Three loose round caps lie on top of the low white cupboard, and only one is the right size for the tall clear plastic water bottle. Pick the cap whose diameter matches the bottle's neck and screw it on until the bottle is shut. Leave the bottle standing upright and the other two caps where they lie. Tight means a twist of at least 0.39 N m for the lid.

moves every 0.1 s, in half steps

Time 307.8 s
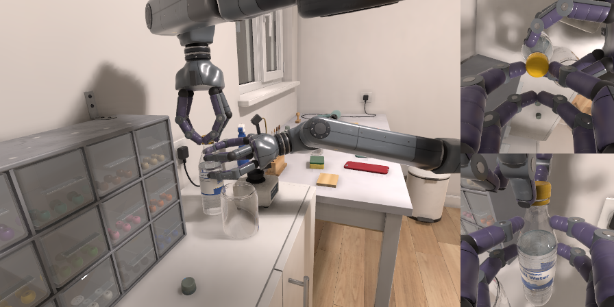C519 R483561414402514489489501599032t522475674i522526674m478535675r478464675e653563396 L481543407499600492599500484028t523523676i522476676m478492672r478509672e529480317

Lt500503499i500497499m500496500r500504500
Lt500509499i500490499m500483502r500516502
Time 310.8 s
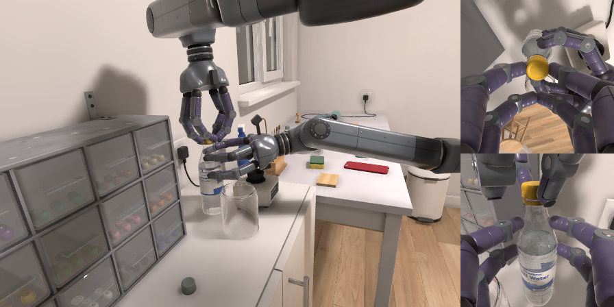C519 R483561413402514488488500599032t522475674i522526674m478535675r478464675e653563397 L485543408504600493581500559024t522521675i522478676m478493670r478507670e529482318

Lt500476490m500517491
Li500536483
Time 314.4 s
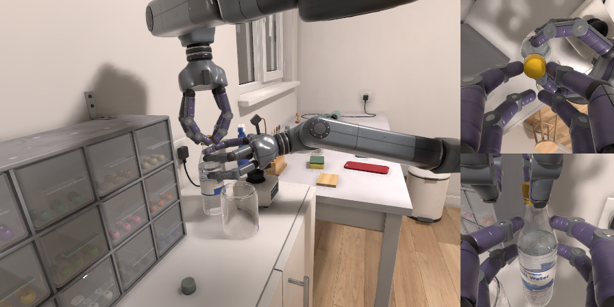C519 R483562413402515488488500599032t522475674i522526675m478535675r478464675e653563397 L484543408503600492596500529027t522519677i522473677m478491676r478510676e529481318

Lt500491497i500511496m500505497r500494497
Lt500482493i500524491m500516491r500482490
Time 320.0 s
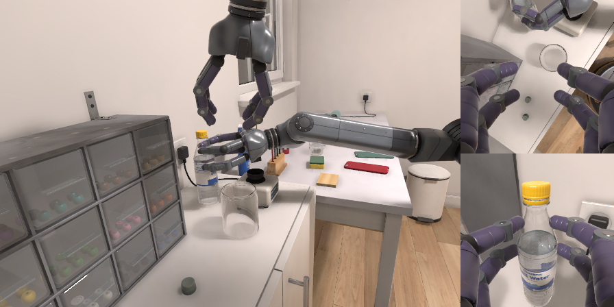C519 R478561428402514488488500599032t522475675i522526675m478536675r478464675e648559410 L499526379477592531597523505053t522536676i522464676m478465676r478535676e528487256

R495506526 L534502451524488504500
R497510519 L526500466517494501500
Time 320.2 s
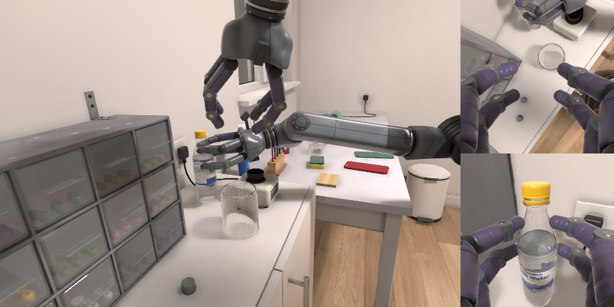C519 R477562431402514488488500599032t522475675i522526675m478536675r478464675e647558413 L503526374473588539596524512053t522536676i522464676m478465676r478535676e532488245

R497510513 L512500484508498500500
R498506509
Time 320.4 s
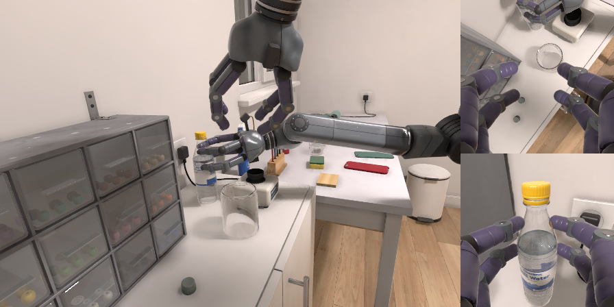C519 R477563433402514488488500599032t522475675i522526675m478536675r478464675e647558415 L504526372472587542596524514053t522536676i522464676m478465676r478535676e535488241

R499502504 L499500502500500500500
hold
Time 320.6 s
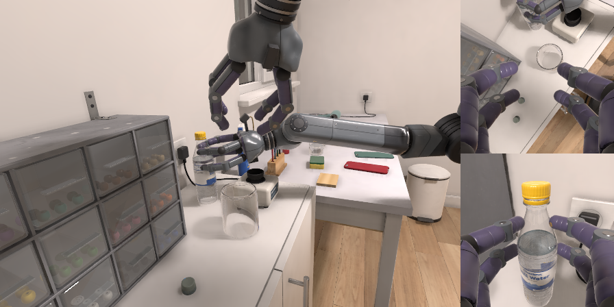C519 R476564433402514488488500599032t522475675i522526675m478536675r478464675e647558415 L504526372473587542596524514053t522536676i522464676m478465676r478535676e535488241

hold
hold
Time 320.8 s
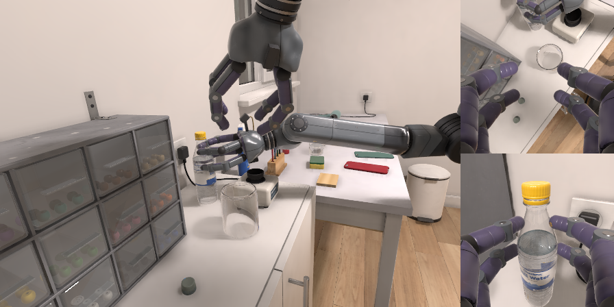C519 R477564433402514488488500599032t522475675i522526675m478536675r478464675e647558415 L504526372472586542596524514053t522536676i522464676m478465676r478535676e535488241

R500502500t500510497i500485496m500476494r500523493
Rt500502499i500496499m500494499r500506499 L500500500
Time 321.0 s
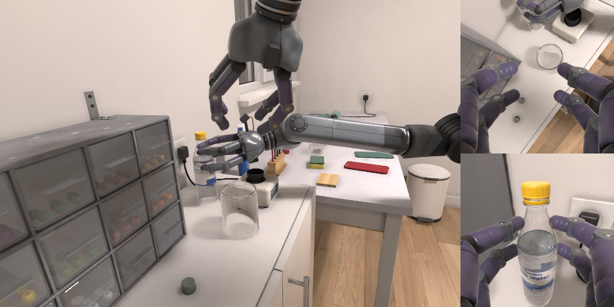C519 R476564433402514489488500599032t522474675i522526675m478536675r478464675e647558415 L504526372472587542596524514053t522536676i522464676m478465676r478535676e535488241

Rt500499500i500501500m500501500r500499500
Rt500498500i500502500m500502500r500498500
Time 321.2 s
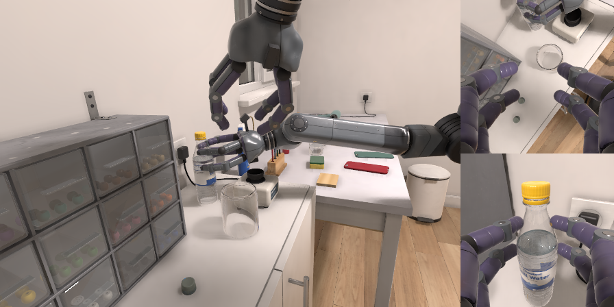C519 R477564433402514489488500599035t522473675i522527675m478537676r478462675e647558415 L504526372472587542596524514053t522536676i522464676m478465676r478535676e535488241

Rt500497500i500503500m500503500r500498500
Rt500493500i500506500m500504500r500496500
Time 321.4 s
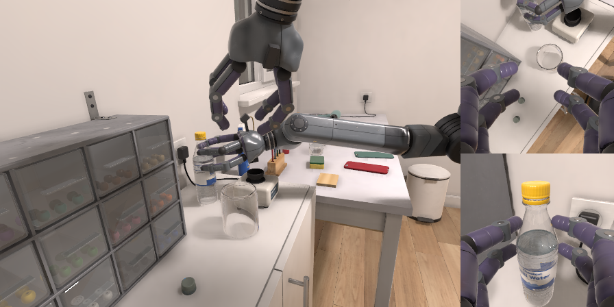C519 R477564433402514489488500599039t522471675i522529675m478539676r478460675e647558415 L504526372472587542596524514053t522536676i522464676m478465676r478535676e535488241

Rt500481500i500519500m500514500r500486500
Rt500477500i500523500m500519500r500478500
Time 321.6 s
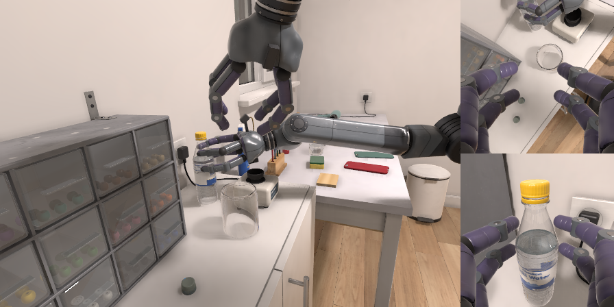C519 R477564433402514489488500599052t522464675i522535675m478543676r478456675e647558415 L504526372473587542596524514053t522536676i522464676m478465676r478535676e535488241

Rt500483501m500513500r500485501
Ri500510500m500503500r500495500
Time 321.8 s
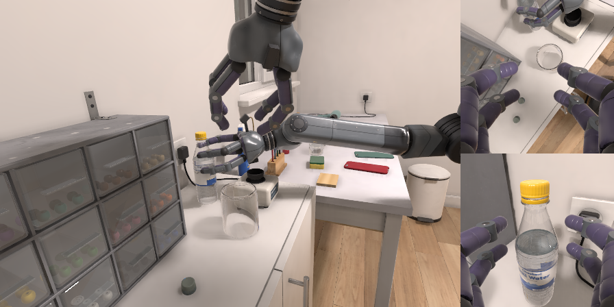C519 R477564433402514489488500599082t522449675i522550676m478555676r478442676e647558415 L504526372473587542596524514053t522536676i522464676m478465676r478535676e535488241

Rr500504500
Rr500505500
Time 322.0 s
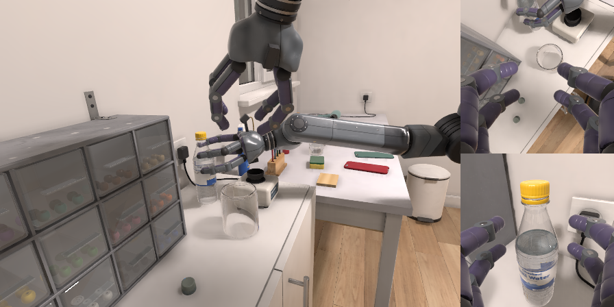C519 R477564433402514489488500599087t522447676i522553676m478555676r478443676e647558415 L504526372472587542596524514053t522536676i522464676m478465676r478535676e535488241

R504498501
R517496501
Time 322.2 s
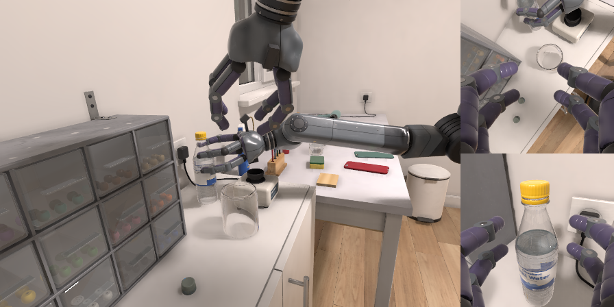C519 R477564433402514489488500599088t522447676i522553676m478554676r478446676e647558415 L504526372473587542596524514053t522536676i522464676m478465676r478535676e535488241

R534494503
R552488506
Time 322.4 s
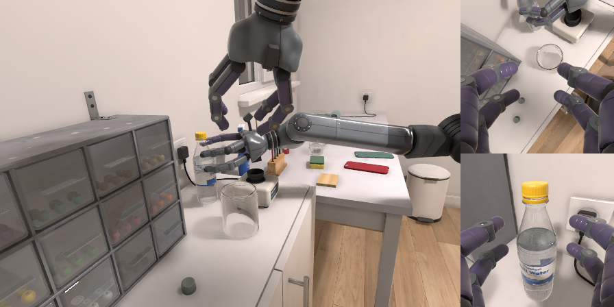C519 R480563434402514489489500599088t522447676i522553676m478554676r478446676e650558415 L504526372473587542596524514053t522536676i522464676m478465676r478535676e535488241

R567478508
R577466510
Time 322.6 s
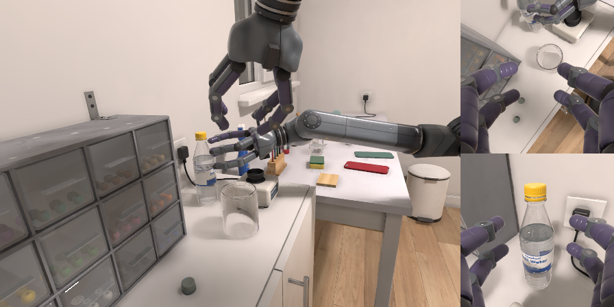C519 R487561435402514489489500599088t522447676i522553676m478554676r478446676e657559415 L504526372473587542596524514053t522536676i522464676m478465676r478535676e535488241

R581458509
R572456507
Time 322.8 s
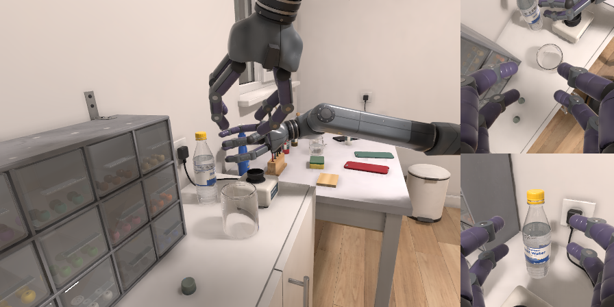C519 R496557436402514489489500599088t522447676i522553676m478554676r478446676e665559415 L504526372473587542596524514053t522536676i522464676m478465676r478535676e535488241

R560458506
R545466506
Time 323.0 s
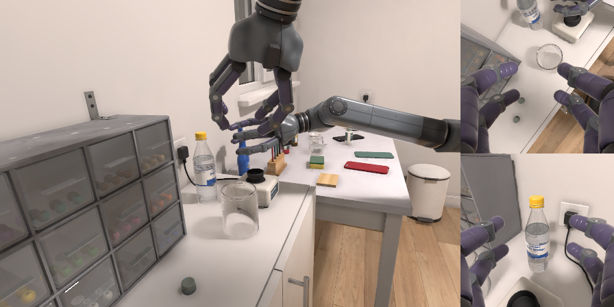C519 R503552436402514489489500599088t522447676i522553676m478554676r478446676e671559415 L504526372473586542596524514053t522536676i522464676m478465676r478535676e535488241

R532476504e533492514
R515488502e518494512
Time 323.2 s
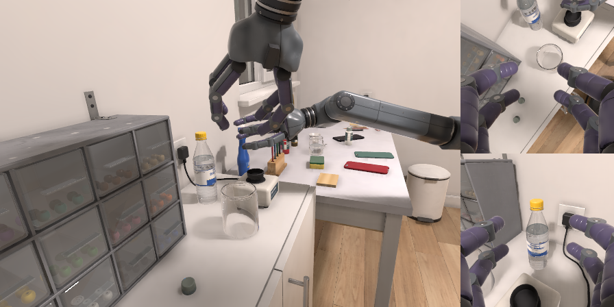C519 R506550437402514489489500599088t522447676i522553676m478554676r478446676e675558416 L504526372473587542596524514053t522536676i522464676m478465676r478535676e535488241

hold
hold
